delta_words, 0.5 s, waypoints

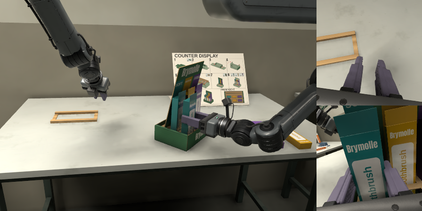R 126 367 888, -81 0 59, 59 0 81, 51. L -226 334 1009, 1 72 69, 98 14 -16, 26. Base. Camera 481, 1 34 94, 100 -3 0

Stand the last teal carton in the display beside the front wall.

R right 0 tipaway 0 open 10 L right 0 B500500500
